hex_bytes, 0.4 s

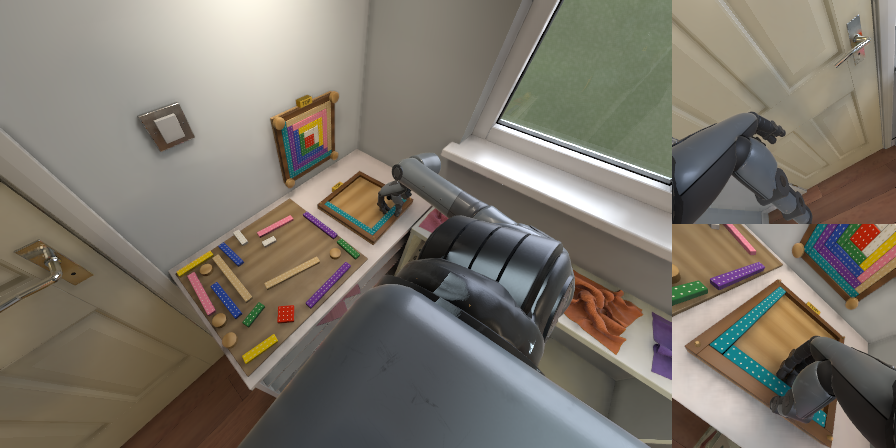R 195 657 593, 18 97 -15, -74 24 63, 26, tips 16 26 124, 25 68 125, 6 68 125, -13 40 66. L -643 404 -155, 0 100 0, 77 0 -64, 96, tips 17 13 122, 29 -106 123, 6 -107 125, -18 -107 121. Base. Head -50 51. Camera 694, 0 78 63, 100 0 0

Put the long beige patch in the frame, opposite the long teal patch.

7FD8237F9800800800BAA800800800800800800800800800800800800800800800800800800000800800800800800800800800800800800800800800800800800
